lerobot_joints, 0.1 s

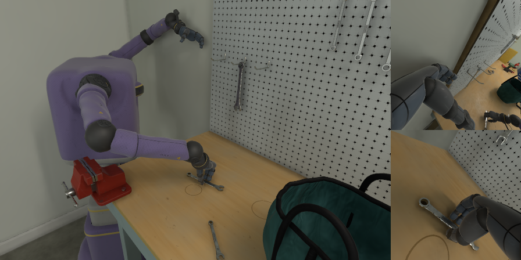R joints 53 81 -69 91 110 -42 -47, 443 -464 16, 0 -2 -100, 74 67 -1, 19, tips 17 23 106, 26 58 106, 7 58 106. L joints 123 37 -85 97 -74 53 -86, 483 28 475, -12 -85 -52, -98 1 21, 83, tips 17 11 104, 26 -92 107, 7 -92 107. Torso joints 429. Camera 255 -1246 620, 17 88 -43, 98 -19 0
{"right_j1.pos": 53.1, "right_j2.pos": 80.5, "right_j3.pos": -69.2, "right_j4.pos": 90.9, "right_j5.pos": 109.9, "right_j6.pos": -42.5, "right_j7.pos": -47.0, "right_grip.pos": 23, "right_thumb_x.pos": 16.7, "right_thumb_y.pos": 23.0, "right_thumb_z.pos": 105.6, "right_index_x.pos": 26.3, "right_index_y.pos": 57.7, "right_index_z.pos": 106.5, "right_middle_x.pos": 7.2, "right_middle_y.pos": 57.7, "right_middle_z.pos": 106.5, "left_j1.pos": 123.1, "left_j2.pos": 37.5, "left_j3.pos": -85.0, "left_j4.pos": 97.3, "left_j5.pos": -74.2, "left_j6.pos": 52.7, "left_j7.pos": -85.9, "left_grip.pos": 100, "left_thumb_x.pos": 16.7, "left_thumb_y.pos": 10.8, "left_thumb_z.pos": 104.2, "left_index_x.pos": 26.3, "left_index_y.pos": -91.7, "left_index_z.pos": 106.6, "left_middle_x.pos": 7.2, "left_middle_y.pos": -91.7, "left_middle_z.pos": 106.6, "t1.pos": 429.2}

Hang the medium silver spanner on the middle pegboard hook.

{"right_j1.pos": 52.9, "right_j2.pos": 80.5, "right_j3.pos": -69.2, "right_j4.pos": 90.9, "right_j5.pos": 110.0, "right_j6.pos": -42.4, "right_j7.pos": -47.2, "right_grip.pos": 14, "right_thumb_x.pos": 16.7, "right_thumb_y.pos": 26.3, "right_thumb_z.pos": 105.6, "right_index_x.pos": 26.3, "right_index_y.pos": 52.9, "right_index_z.pos": 106.5, "right_middle_x.pos": 7.2, "right_middle_y.pos": 52.9, "right_middle_z.pos": 106.5, "left_j1.pos": 123.1, "left_j2.pos": 37.5, "left_j3.pos": -85.0, "left_j4.pos": 97.3, "left_j5.pos": -74.2, "left_j6.pos": 52.7, "left_j7.pos": -86.0, "left_grip.pos": 100, "left_thumb_x.pos": 16.7, "left_thumb_y.pos": 10.8, "left_thumb_z.pos": 104.2, "left_index_x.pos": 26.3, "left_index_y.pos": -91.7, "left_index_z.pos": 106.6, "left_middle_x.pos": 7.2, "left_middle_y.pos": -91.7, "left_middle_z.pos": 106.6, "t1.pos": 429.2}
